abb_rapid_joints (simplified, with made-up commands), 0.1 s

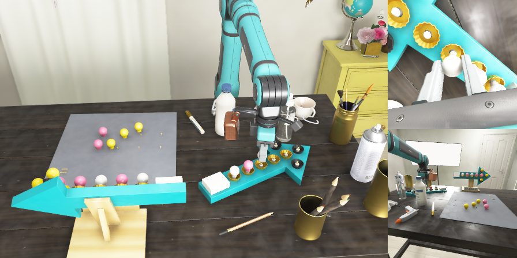R joints -25 5 95 0 80 104, 651 271 75, 0 0 -100, 98 18 0, 27. Camera 1551 369 834, -75 -27 -60, -33 94 0
MoveAbsJ [-24.6,5.3,95.1,0.1,79.7,104.2], v10, fine, tool0;
g_MoveTo 26.9;

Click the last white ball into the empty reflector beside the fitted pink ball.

MoveAbsJ [-24.6,5.4,95.8,0.1,78.8,104.1], v50, fine, tool0;
g_MoveTo 21.1;
